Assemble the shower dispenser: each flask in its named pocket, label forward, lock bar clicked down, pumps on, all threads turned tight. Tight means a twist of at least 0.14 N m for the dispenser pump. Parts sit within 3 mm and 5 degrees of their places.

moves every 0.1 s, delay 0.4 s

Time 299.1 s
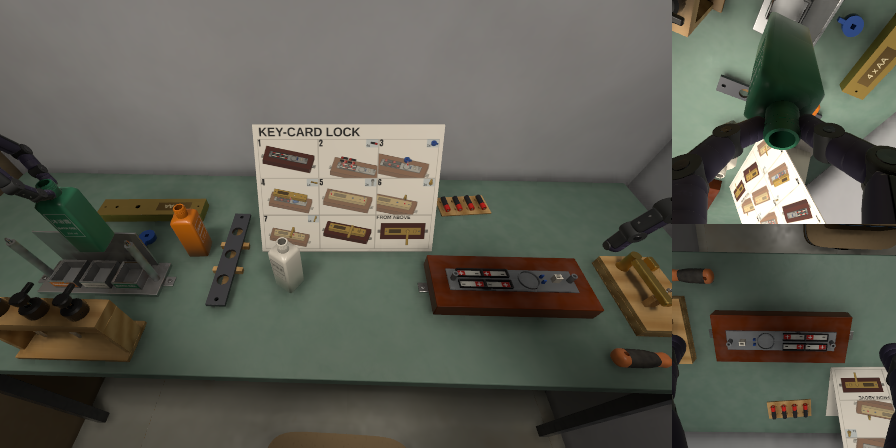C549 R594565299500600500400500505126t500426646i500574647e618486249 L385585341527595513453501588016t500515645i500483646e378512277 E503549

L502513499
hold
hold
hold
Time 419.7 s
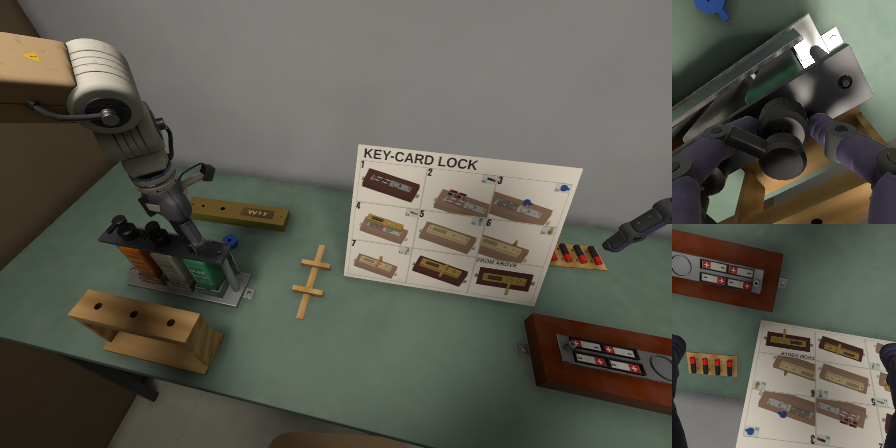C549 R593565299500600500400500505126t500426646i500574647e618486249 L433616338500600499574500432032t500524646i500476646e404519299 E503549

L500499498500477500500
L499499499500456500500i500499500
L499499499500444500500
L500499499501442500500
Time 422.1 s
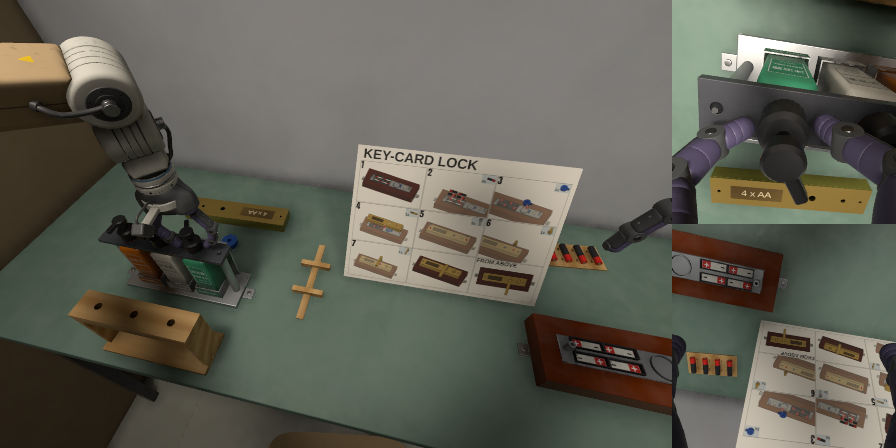C549 R593565299500600500400500505126t500426646i500574647e618486249 L433616338500600500400500492039t500528646i500472646e401526300 E503549

hold
hold
L499499498
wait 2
L499498499
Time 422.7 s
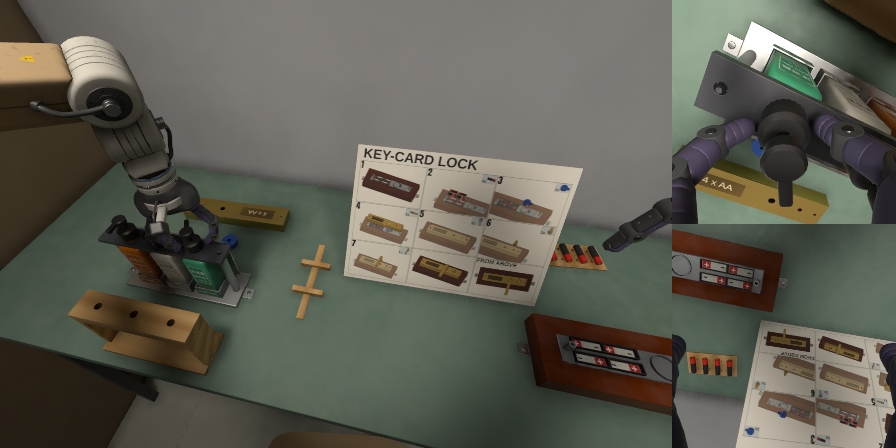C549 R593565299500600500400500505126t500426646i500574647e618486249 L433616338500600500404500471039t500528646i500472646e401526300 E503549

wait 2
Lt500495500i500505500
hold
Lt500495500
Lt500495500i500505500
Lt500496499i500506499
Lt500488495i500520493
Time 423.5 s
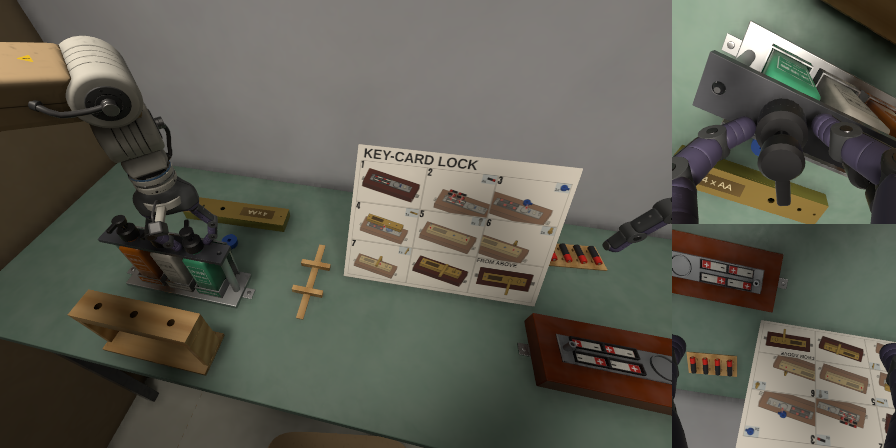C549 R593565299500600500400500505126t500426646i500574647e618486249 L432616338500600500404500471034t500525646i500474646e401526300 E503549

Lt500480491i500531486
Lt500477490i500534483
L500499498500513500500t500480492i500531486
L500499498500536500500t500486495i500521492
L500499498500553500500t500490497i500515495e505489500
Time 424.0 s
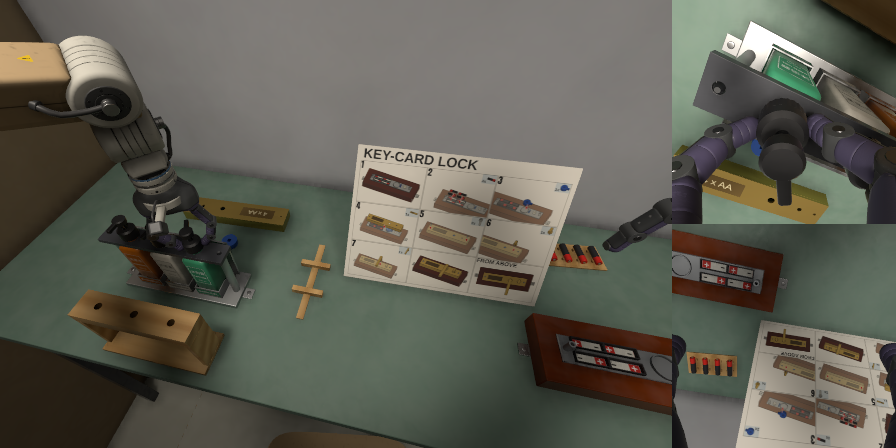C549 R593565299500600500400500505126t500426646i500574647e618486249 L432616338500600500404500471027t500521646i500478646e401526300 E503549

L500499498500559499500t500489496i500517494
L499499498500560500500t500486495i500521492
L499499498500561500500t500484494i500525491
L499499498500560500500t500481493i500528489e504497501
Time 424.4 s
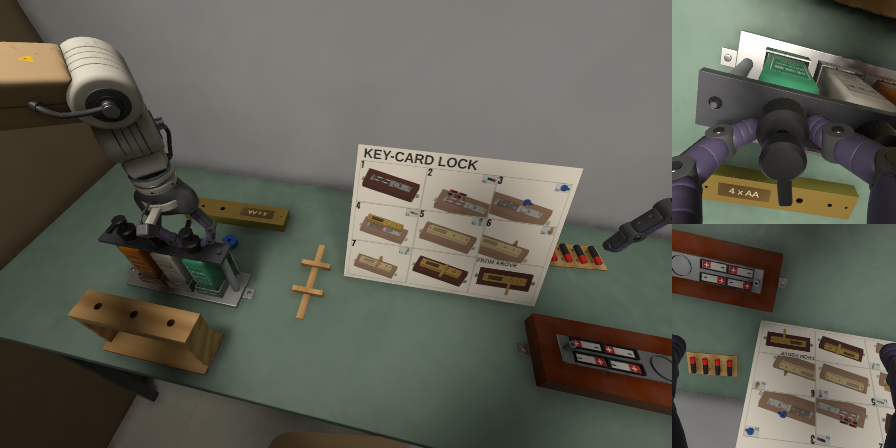C549 R593565299500600500400500505126t500426646i500574647e618486249 L433616338500600500400500503026t500521645i500478646e401526299 E503549

L499499498500562500500t500479492i500530487e501502501
L499499498500561500500t500477490i500533484
L499499499500560500500e501502501
L499499499500561500500
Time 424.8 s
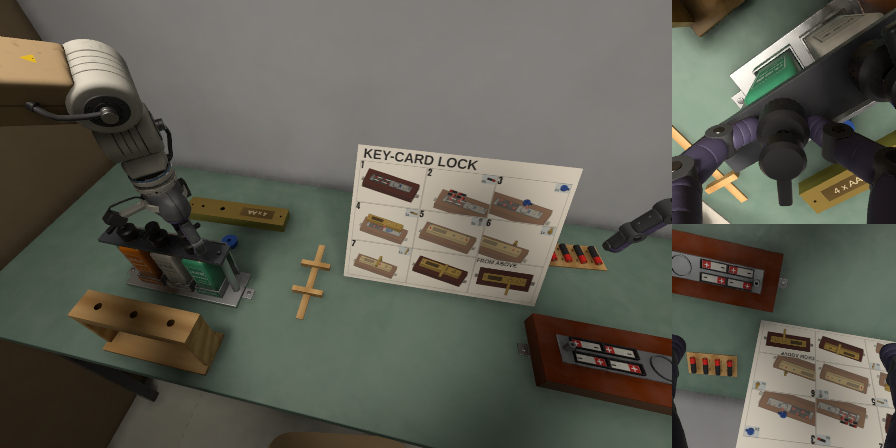C549 R593565299500600500400500505126t500426646i500574647e618486249 L433616338500600500436500577026t500521645i500478646e403521299 E503549

L498499499500560500500e501502501
L498499499501561500500
L498499499500562499500e500501500
L498499500500561500500
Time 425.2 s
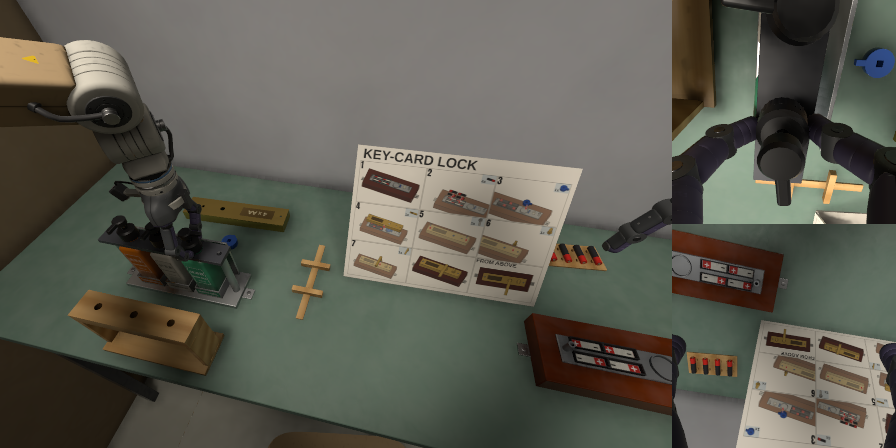C549 R593565299500600500400500505126t500426646i500574647e618486249 L433616338500600499517501598026t500521645i500478646e403522299 E503549

L498499500500560500500e502502501
L499498499501561500500e500503501
L499499499500561499500
L499499499500558499500
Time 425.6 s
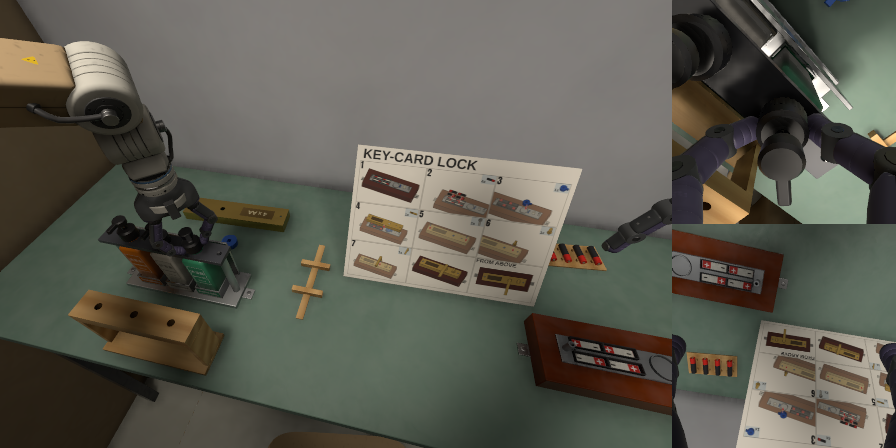C549 R593565299500600500400500505126t500426646i500574647e618486249 L433616338500600499586500551026t500521645i500479646e403521300 E503549

L499499499500550500500t500483494i500526490
L500498499501536500500t500482493i500527489
L500498498500519500500t500480492i500530487
Lt500477490i500533484
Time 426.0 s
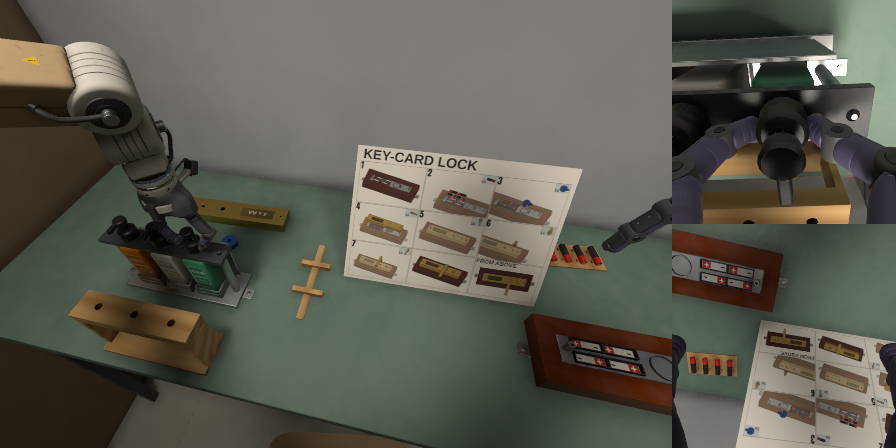C549 R593565299500600500400500505126t500426646i500574647e618486249 L432617338500600499595500469026t500521645i500479646e403521299 E503549

hold
hold
Lt500488496i500518494
Lt500501500i500501500
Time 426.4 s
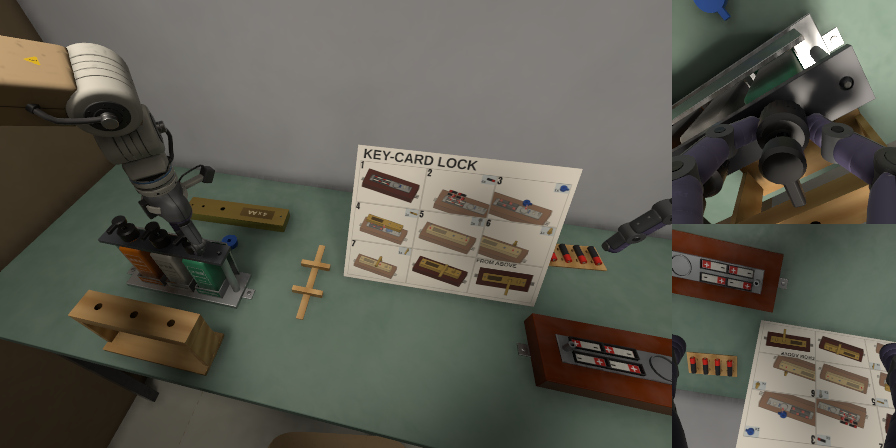C549 R593565299500600500400500505126t500426646i500574647e618486249 L432617338500600499574500433026t500521645i500479646e404519299 E503549

Lt500502500i500498500
Lt500504500i500496500
Lt500507500i500492500
Lt500508500
Lt500505500
hold
L500492499
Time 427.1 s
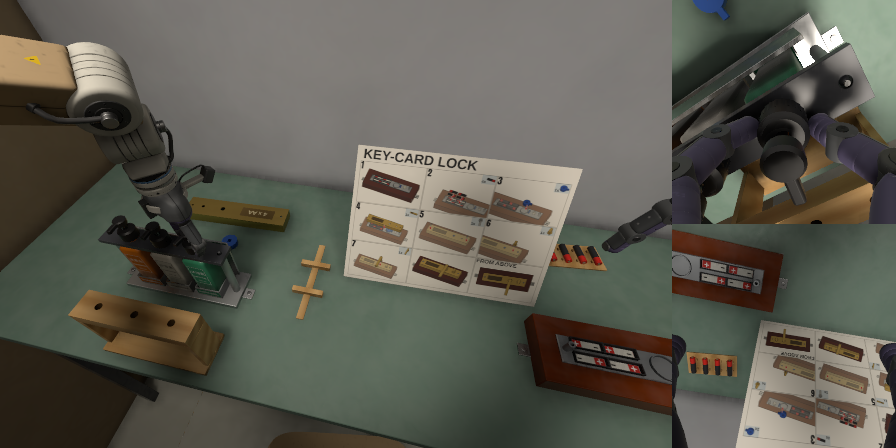C549 R593565299500600500400500505126t500426646i500574647e618486249 L432617338500600499574500433033t500525646i500475646e404519299 E503549

L499479499
L500465496501496500500
L502457490500488500500
L503453482500477500500
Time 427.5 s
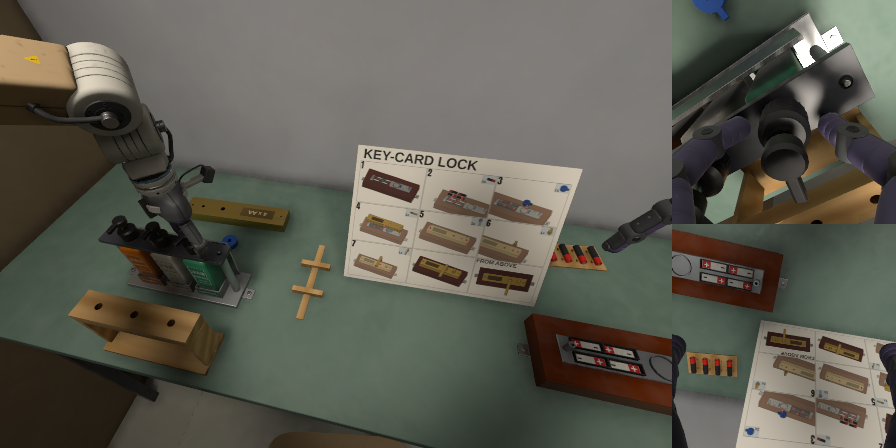C549 R593565299500600500400500505126t500426646i500574647e618486249 L432616338500600499574500433045t500531646i500470646e404519299 E503549

L505453474499466500500
L505459473499464500500
L504469477499470500500e497482487
L503481485499481500500e501486491
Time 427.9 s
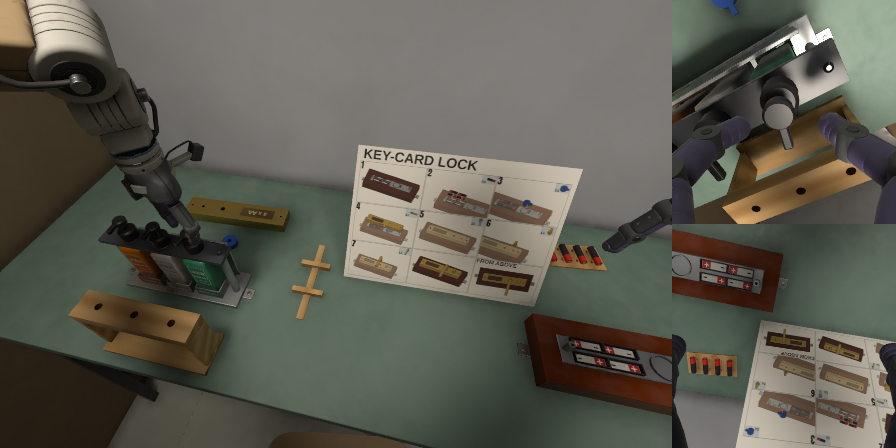C549 R593565299500600500400500505126t500426646i500574647e618486249 L433602336500600500581500441045t500531646i500469646e402512296 E503549

hold
hold
L499499499
L499499498500500500500
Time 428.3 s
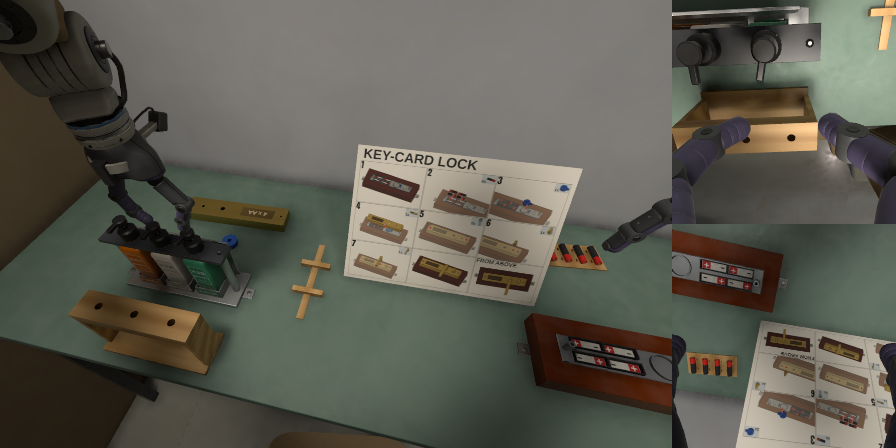C549 R593565299500600500400500505126t500426646i500574647e618486249 L435587327500600500598500482045t500531646i500469646e398504290 E503549

hold
hold
hold
hold
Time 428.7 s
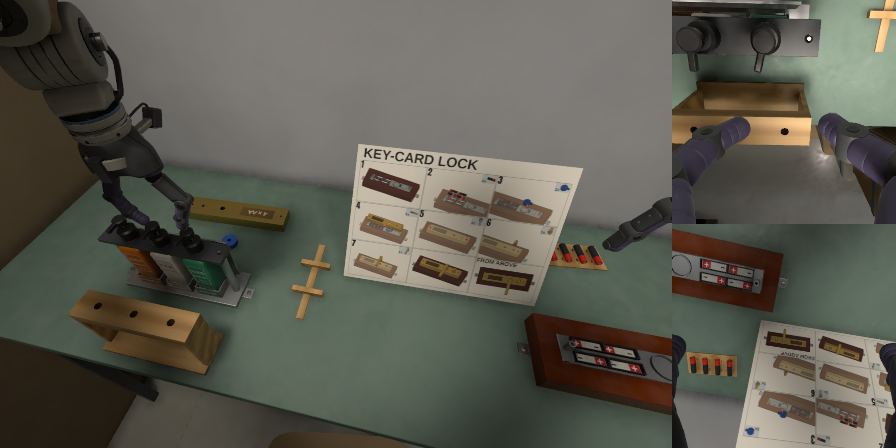C549 R593565299500600500400500505126t500426646i500574647e617486249 L435586326500600500599500486045t500531646i500469646e398502288 E503549

hold
hold
hold
hold
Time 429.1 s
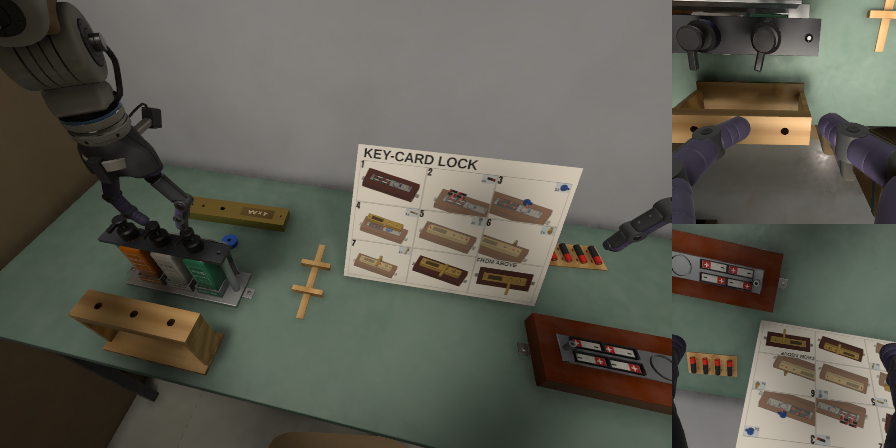C549 R593565299500600500400500505126t500426646i500574647e618486249 L435586326500600500599500486045t500531646i500469646e398502288 E503549

hold
hold
hold
hold
